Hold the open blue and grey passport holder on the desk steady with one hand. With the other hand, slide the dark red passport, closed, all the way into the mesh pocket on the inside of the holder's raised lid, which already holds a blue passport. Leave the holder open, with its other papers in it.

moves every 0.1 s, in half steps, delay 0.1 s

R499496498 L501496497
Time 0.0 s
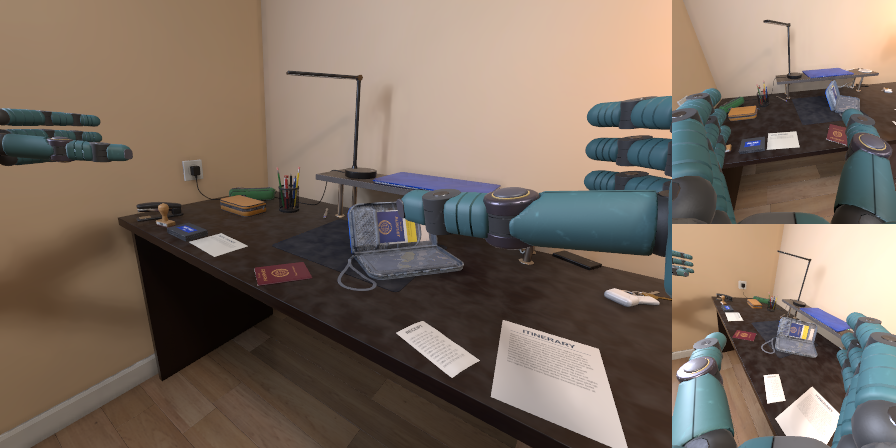C519 R544514327472507596593477529202t500381732i537616735m500616735r463616735e576405201 L375519417570507571571505430202t500620732i537383734m500383734r463383734e304402343

Ri500504499r500504499 L501496497
Ri500517493r500517493
R501498496i500528487r500528487
Ri500537478r500537478
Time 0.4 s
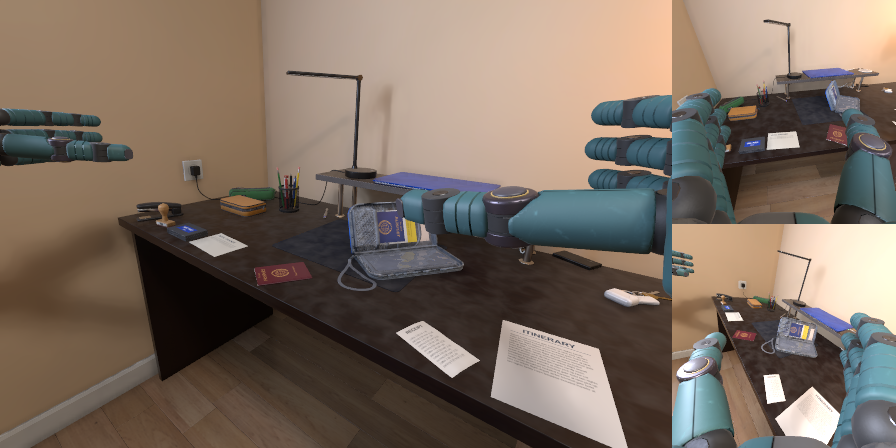C519 R543514327472507596593477529202t500381732i537626731m500616735r463626731e575405201 L375519417570507571571505429202t500620732i537383734m500383734r463383734e304402343

Ri500527482r500527482
Ri500520485r500520485
Ri500511491r500511491
hold
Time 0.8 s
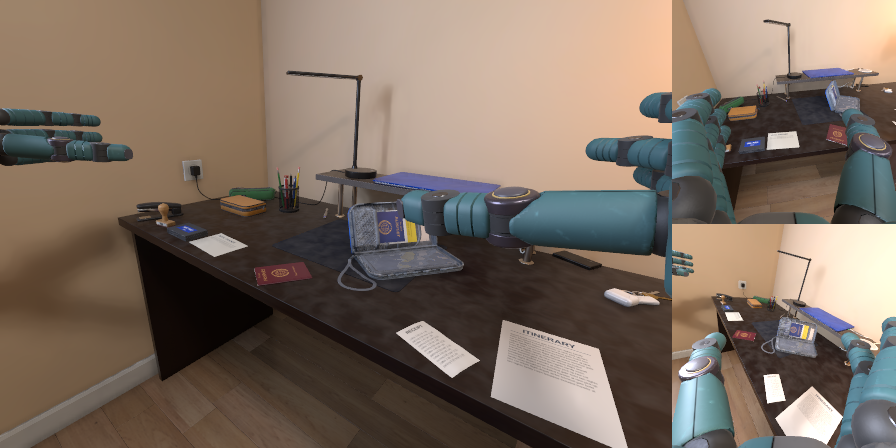C519 R544514327472507596593477529202t500381732i537658711m500616735r463658711e576405201 L375519417570507571571505429202t500620732i537383734m500383734r463383734e304402343

Ri500501499r500501499
R501502497i500502498r500502498 L499500496
R501512497e501520502 L499512496e501518502
R499528498e501534502 L501528497e501534502
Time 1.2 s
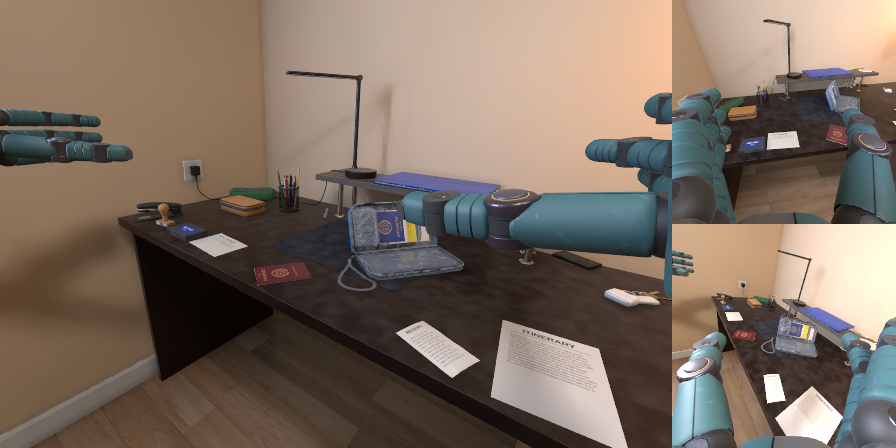C519 R544514327472507596593477529202t500381732i537662709m500616735r463662709e576405201 L375519417570507571571505429202t500620732i537383734m500383734r463383734e304402343

R499542496e501548502 L501542497e501548502
R499550498e503558503 L501548497e499558504
R501546497e503554503 L499546498e499552504
R501536497e501544502 L499534498e501542502
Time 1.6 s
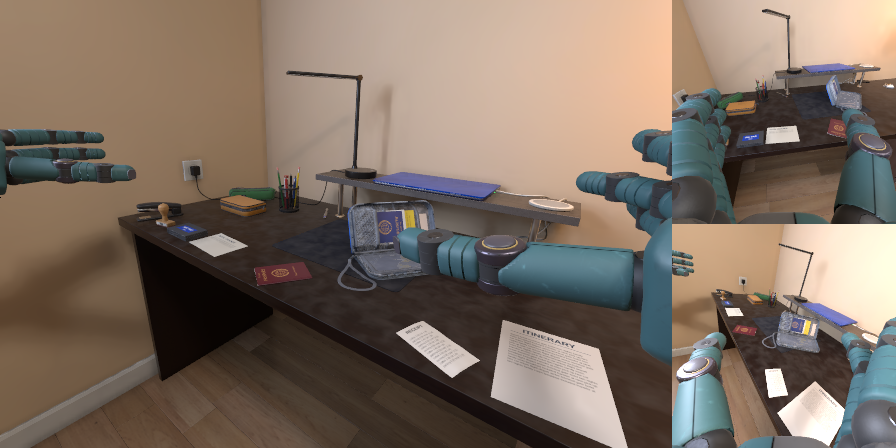C519 R543525327472507596593477529202t500381732i537662709m500616735r463662709e576414202 L375530417570507571571505429202t500620732i537383734m500383734r463383734e303411343

R501534496e501540502 L499532498e502540499
R499540496e501544502 L501538496e501542502
R499538498e501544502 L501536497e501542502
R499536498e501542502 L499536498e501542502
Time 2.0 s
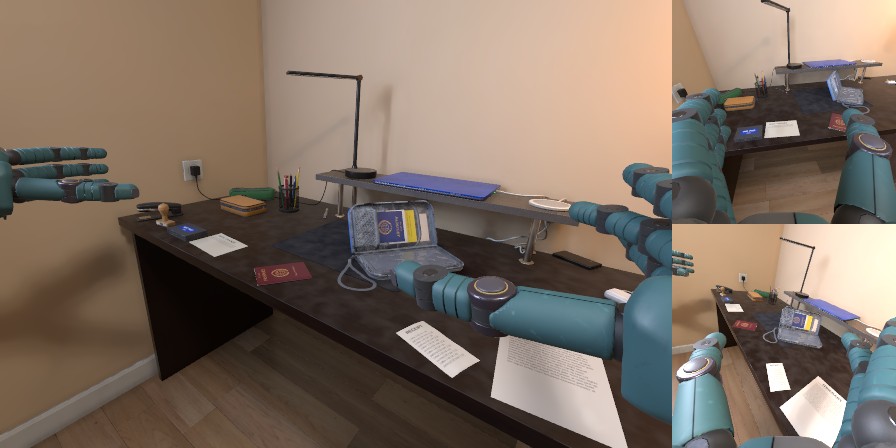C519 R543533327472507596593477529202t500381732i537662709m500616735r463662709e576423202 L375538417570507571571505429202t500620732i537383734m500383734r463383734e303420343

R501534497e501540502 L499534498e503540501
R501530497e499536503 L499530496e503536501
R501522497e496528501 L501518497e504526499
L501506497
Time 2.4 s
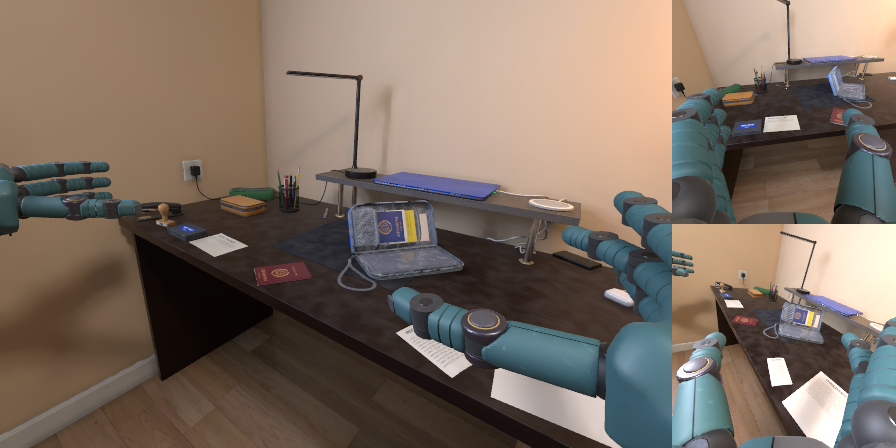C519 R544540327472507596593477529202t500381732i537662709m500616735r463662709e576431202 L375545417570507571571505429202t500620732i537383734m500383734r463383734e303428343

hold
hold
hold
hold
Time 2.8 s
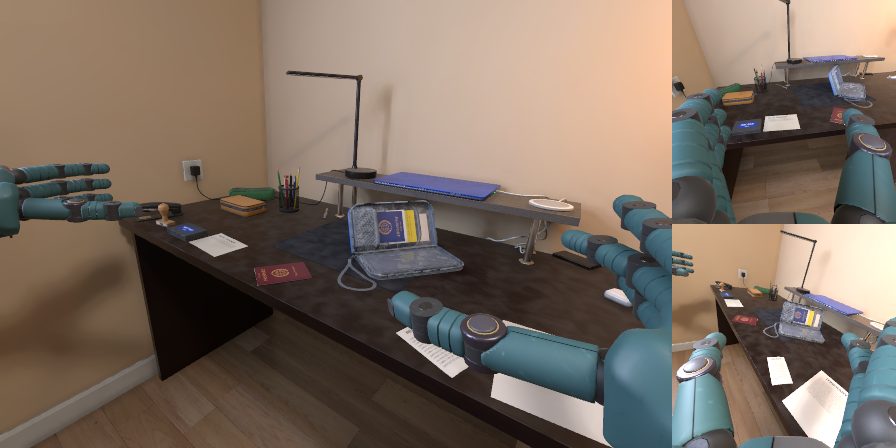C519 R544541327472507596593477529202t500381732i537662709m500616735r463662709e575432201 L375546417570507571571505430202t500620732i537383734m500383734r463383734e304429343

R489498512498496494500t500503500m500497500 Lt500497500i500503500m500503500r500503500
R476498529494492489500t500506502i500501499m500491503r500501499 Lt500494502i500503501m500503501r500503501
R464500550489488485500t500502500i500502497m500499500r500502497 Lt500498500i500502500m500502500r500502500
R457500561485484482500t500504499m500497499 Lt500496500i500504500m500504500r500504500
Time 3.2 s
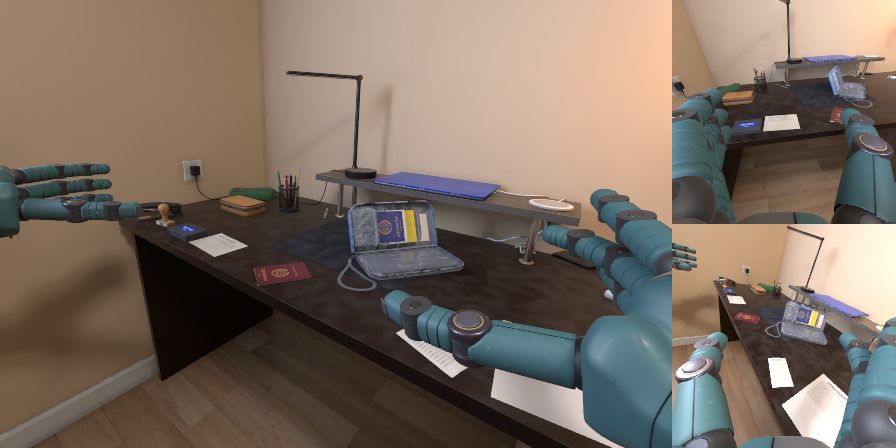C519 R540542331468511594590473533199t500384733i537661710m500611736r463661710e575431204 L375546417570507571571505430202t500616733i537386735m500386735r463386735e304429343

R448502572484482478500 Lt500497499
R444504578483482476500t500503499m500497499 Li500504500m500504500r500504500
R443504581481482475500t500503500m500496500 Lt500497500i500504500m500504500r500504500
R443504581480480473500t500504500m500495500 Lt500497500i500504500m500504500r500504500
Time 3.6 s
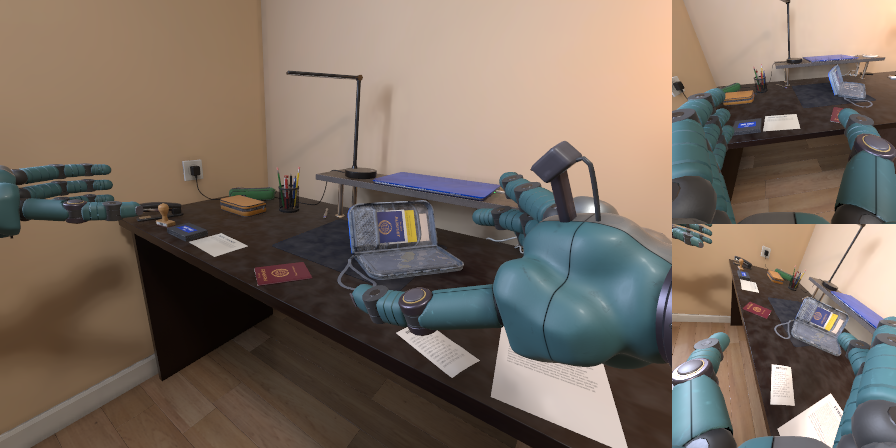C519 R529544347459526587580464548193t500388732i537657713m500609735r463657713e571423219 L375547417570507571571505430194t500613732i537391735m500391735r463391735e304429343

R440504579480480473500m500495500 Lt500497500i500504500m500504500r500504500
R441506581482482472500t500506500m500496500 Lt500495499i500503499m500503499r500503499
R443508581482482472500t500503500m500496500 Lt500497499i500503499m500503499r500503499
R444510578482482472500t500505500m500496500 Lt500495500i500504500m500504500r500504500
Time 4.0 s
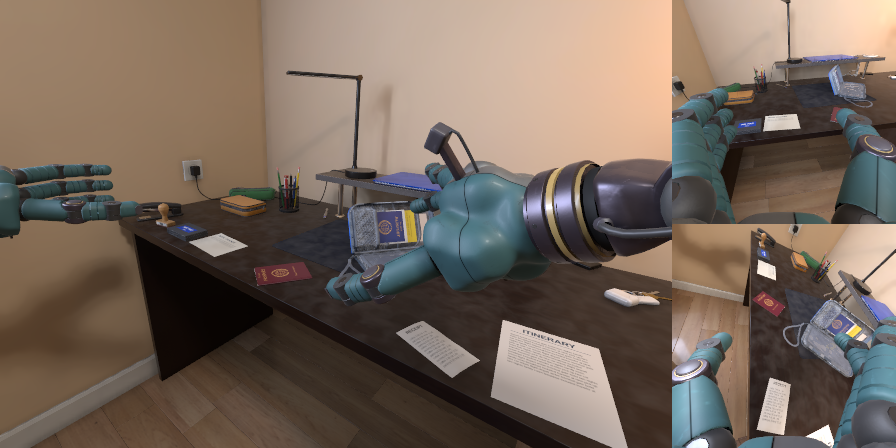C519 R516547364453545576564458565182t500393732i537657713m500603735r463657713e562414237 L375547417570507571571505430183t500608732i537396735m500396735r463396735e304429343

R444510578482482472500t500508500m500496500 Lt500497500i500505500m500505500r500505500
R443510576482482472500t500505500m500496500e421470603 Lt500494500i500505500m500505500r500505500
R445512576483482474500t500508500m500496500e421480596 Lt500497500i500505500m500505500r500505500
R447514575485482474500t500508500m500496500e418490595 Lt500495500i500505500m500505500r500505500
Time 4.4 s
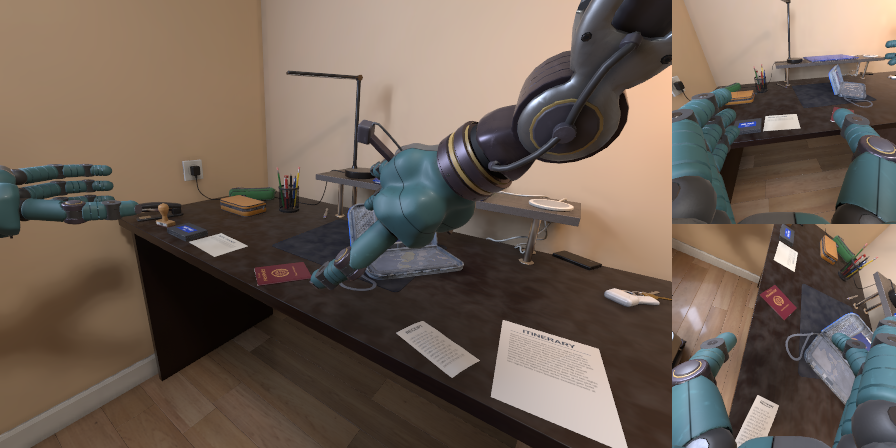C519 R503551381452562561544457579170t500400732i537657713m500598735r463657713e547407258 L375547417570507571571505430172t500602732i537402735m500402735r463402735e304429343

R448516572484482472500m500496500e406492597 Lt500493500i500505500m500505500r500505500
R448516570484482472500t500507500m500493500e392494600 Lt500495500i500505500m500505500r500505500
R449516568484482472500m500496500e383500597 Lt500493500i500505500m500505500r500505500
R452518563484482472500t500501500m500494500e380510594 Lt500497500i500505500m500505500r500505500
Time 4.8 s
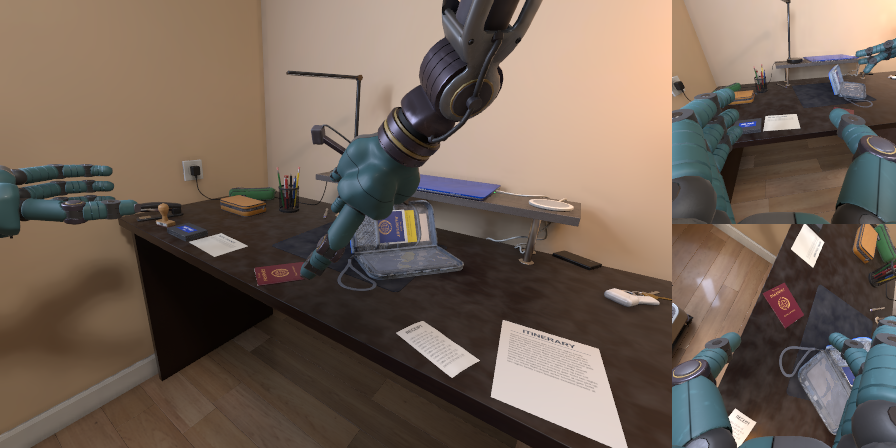C519 R493556396456578545524461589155t500408732i537657713m500592735r463657713e527406279 L375547417570507571571505430161t500596732i537407734m500407734r463407734e304429343

R454522558486482471500t500504500m500495500e372518590 Li500505500m500505500r500505500
R455524555487482473500t500502500m500493500 Lt500496500i500505500m500505500r500505500
R458526550487482473500t500507500 Lt500497500i500505500m500505500r500505500
R461526547486482471500t500504500m500495500 Lt500495500i500505500m500505500r500505500
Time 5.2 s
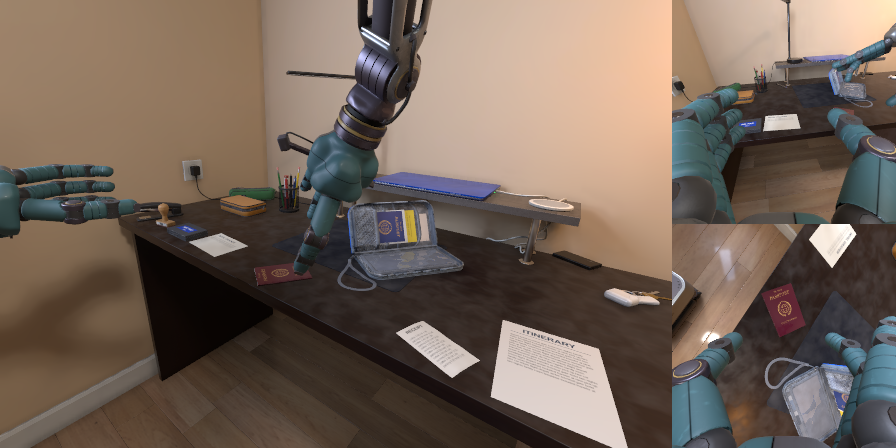C519 R484561408466589529503470595146t500411732i537657713m500585735r463657713e502410297 L375547417570507571571505430151t500592732i537413734m500413734r463413734e304429343

R465528541486482471500t500508500m500495500 Lt500497500i500501500m500501500r500501500
R468528536487480473500t500508500m500495500 Lt500493501i500504501m500504501r500504501
R472532530487480473500t500508500m500495500 Lt500499500i500503500m500503500r500503500
R477532525487482473500t500507500m500495500 Lt500495500i500505500m500505500r500505500
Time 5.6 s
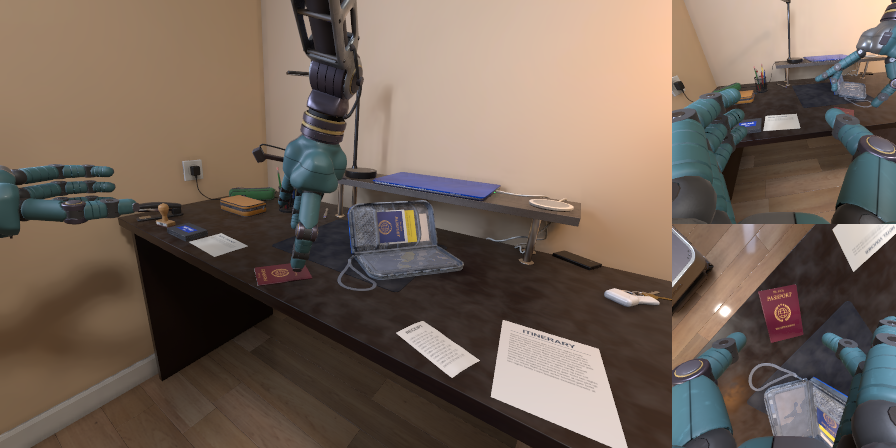C519 R477567417480597514484483597133t500419732i537657713m500580735r463657713e478423309 L375547417570507571571505430142t500588733i537417735m500417735r463417735e304428343

R480530517487484475500t500505500m500495500 Lt500491499i500504500m500504500r500504500
R487526511491484480500t500506500m500495500 Lt500489499i500505500m500505500r500505500
R492524507493488485500t500505500m500495500 Lt500491500i500505500m500505500r500505500
R497520503496492489500t500507499m500495500 Lt500492500i500505500m500505500r500505500
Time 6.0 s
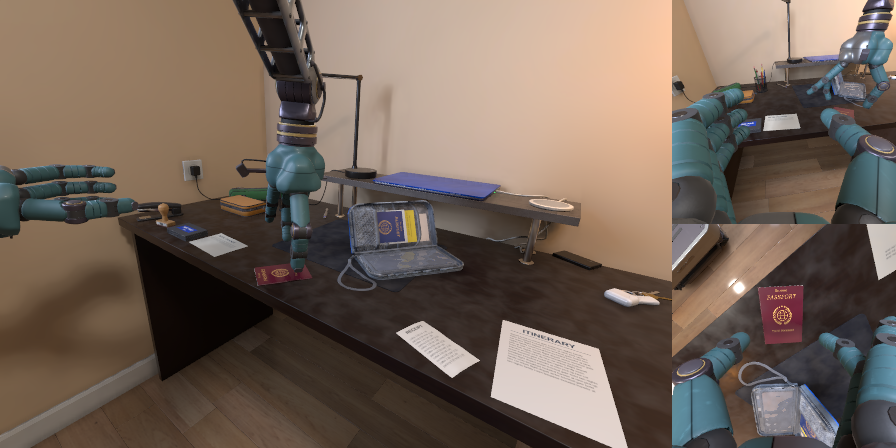C519 R474573421496600502470497595121t500425732i537657713m500574735r463657713e464442316 L375547417570507571571505430129t500579732i537422735m500422735r463422735e304428343

R499518498m500495500 Li500505500m500505500r500505500
R499512496t500501500m500495500 Lt500501500i500505500m500505500r500505500
R501504496t500502500m500495500 Lt500501500i500504500m500504500r500504500
Rt500508500i500505495m500489500r500505495 Lt500499500
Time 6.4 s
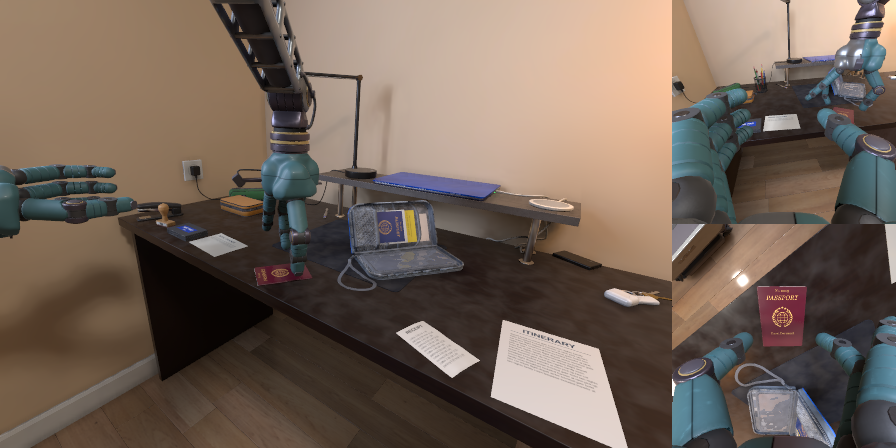C519 R473577422500600500468500595111t500430732i537657713m500569735r463657713e462451317 L375547417570507571571505430119t500575732i537427735m500427735r463427735e304428343

Rt500502500i500507493m500498500r500507493 Lt500497500
Rt500507499i500506495m500490499r500506495 Lt500494500i500503500m500503500r500503500
Rt500498500m500503500 Lt500488500i500507500m500507500r500507500
Ri500506494r500506494 Lt500498500i500501500m500501500r500501500
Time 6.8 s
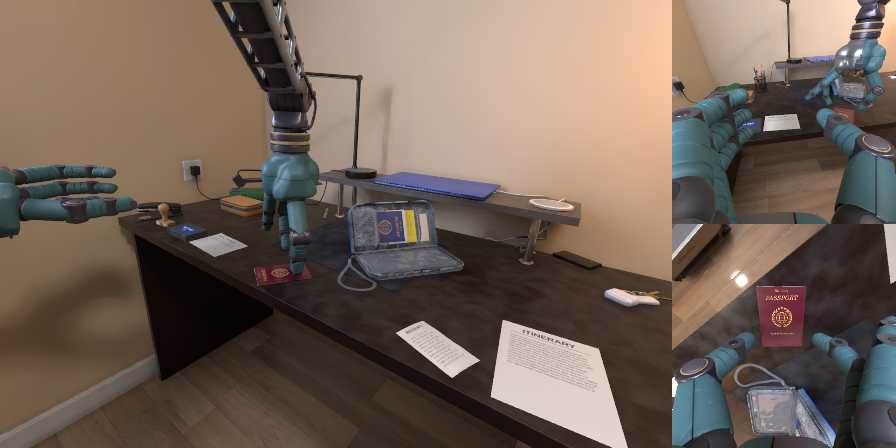C519 R473577422500600501468499595097t500435731i537658712m500561734r463658712e462450317 L375547417570507571571505429113t500572732i537430735m500430735r463430735e304429343

R503496495i500505496r500505496 L501494496t500502500i500498500m500498500r500498500
R503494490i500504496r500504496 L501492496
Ri500506494r500506494 L501492496i500498500m500498500r500498500
Rt500499500i500504496r500504496
